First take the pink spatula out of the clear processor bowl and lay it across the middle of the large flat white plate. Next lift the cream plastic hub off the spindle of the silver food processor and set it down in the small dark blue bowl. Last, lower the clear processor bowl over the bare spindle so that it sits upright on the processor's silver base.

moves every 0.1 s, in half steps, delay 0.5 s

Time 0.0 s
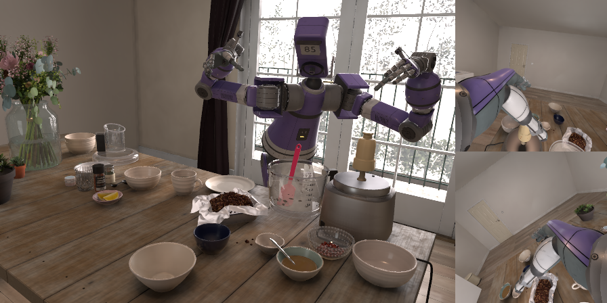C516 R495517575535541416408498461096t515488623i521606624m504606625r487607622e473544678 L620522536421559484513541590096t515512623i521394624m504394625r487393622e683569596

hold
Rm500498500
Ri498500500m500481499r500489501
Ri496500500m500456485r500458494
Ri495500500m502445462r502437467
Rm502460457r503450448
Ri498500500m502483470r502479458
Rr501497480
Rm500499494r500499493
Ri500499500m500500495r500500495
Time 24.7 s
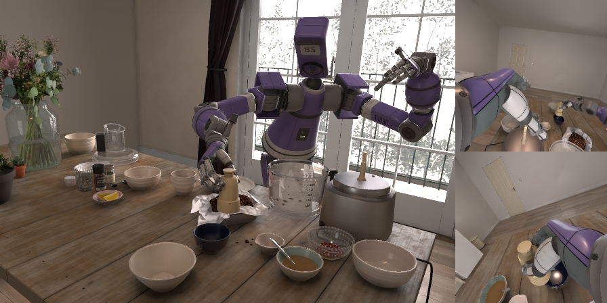C516 R497587473554557439425500434039t515518624i521572625m504574626r488571621e479563593 L620522536421559484513541590096t515512623i521394624m504394625r487393622e683569596

R501500502
R501502502
R500516500501500502500
R502532499503500501500
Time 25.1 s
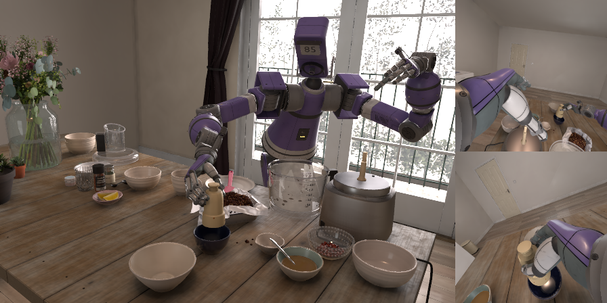C516 R489595470551557436422499438039t515518624i521572625m504574626r488571622e481565592 L620522536421559484513541590096t515512623i521394624m504394625r487393622e683569596

R500550500504500503500
R499556498504500503500
R499556498504500503500
R502548499
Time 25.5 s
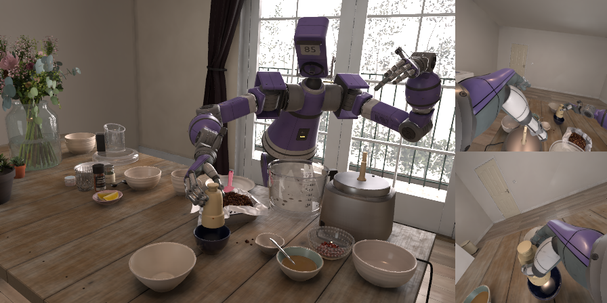C516 R489595470551557436422500438039t515518624i521572625m504574626r488571621e481565592 L620522536421559484513541590096t515512623i521394624m504394625r487393622e683569596

R502536499
R500524500501500502500
hold
R500504500
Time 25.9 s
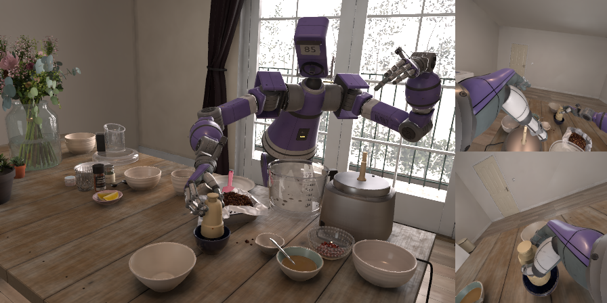C516 R489605470550560437422500438039t515518624i521572625m504574626r488571622e483569590 L620522536421559484513541590096t515512623i521394624m504394625r487393622e683569596

hold
hold
Rt501520496i499488497m501493498r500498500 L502484512
Rt500507499i500496499m500498499r500499500 L503470528
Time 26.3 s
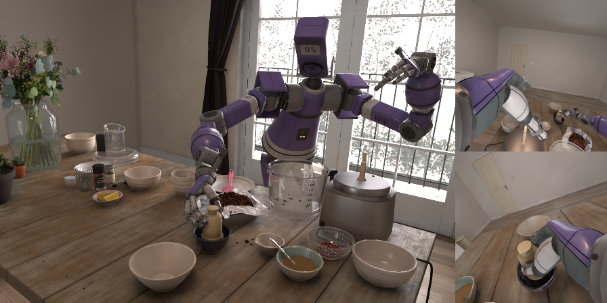C516 R489612470549561438422500438039t515518624i521572625m504574626r488571622e485571590 L620522536421559484513541590096t515512623i521394624m504394625r487393622e683569596

Rt500499500i500501500m500501500r500501500 L506470537
Rt500499500i500501500r500502500 L505486536
Rt500499500i500502500m500502500r500502500 L503494523
R499498503t500498500i500502500m500502500r500503500
R491484509t500495500i500506500m500506500r500507500
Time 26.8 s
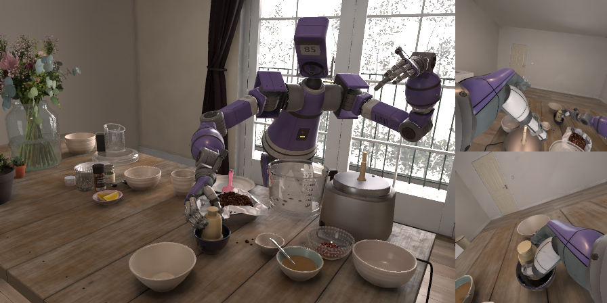C516 R489612470549561438422500438040t515518624i521572625m504574626r488571622e485571589 L620520538421559484513541590096t515512623i521394624m504394625r487393622e684567596

R483466520t500491500i500511500m500510500r500513500
R479448529t500489500i500514500m500512500r500515500
R481436537503498501500r500511500e459458539
R494426541505492502500e460448536
